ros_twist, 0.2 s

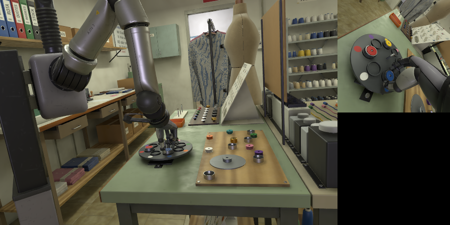R 290 -313 32, 0 1 -100, 85 53 0, 33, tips 13 17 105, 20 62 105, 5 62 105, -9 35 51. Base. Camera -76 -975 304, 49 85 -20, 85 -52 -11

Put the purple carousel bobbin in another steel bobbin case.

twist: {linear: {x: -0.003, y: -0.001, z: 0.026}, angular: {x: 0.00, y: 0.00, z: 0.00}}
gripper: {position: 0.033}
thumb: {thumb_x: 0.000, thumb_y: 0.000, thumb_z: 0.000}
index: {index_x: 0.000, index_y: 0.000, index_z: 0.000}
middle: {middle_x: 0.000, middle_y: 0.000, middle_z: 0.000}
ring: {ring_x: 0.000, ring_y: 0.000, ring_z: 0.000}
cmd_vel: {linear: {x: 0.000, y: 0.000}, angular: {z: 0.00}}
